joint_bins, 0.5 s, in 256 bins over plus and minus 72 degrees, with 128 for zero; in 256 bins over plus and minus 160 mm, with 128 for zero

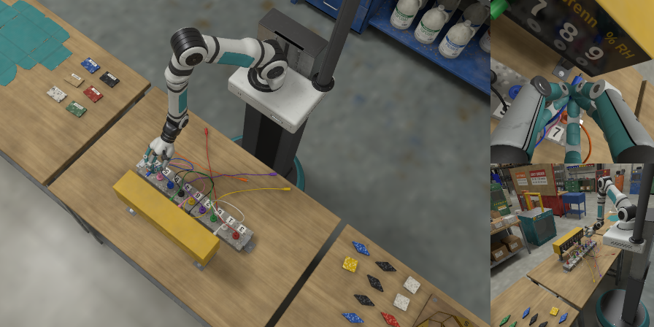R joints 31 51 125 -33 -42 110, 555 -188 177, 71 0 -71, -21 -96 -21, 8, tips 0 -12 145, 8 -3 144, 7 9 144, -6 11 145, -11 -6 144. Torso joints 935. Base. Camera 1022 525 1965, -37 -22 -90, -61 79 6

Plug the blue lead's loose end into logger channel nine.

128 132 125 128 128 128 0 128 128 128 128 128 128 128 128 128 128 128 128 128 128 128 128 128 128 128
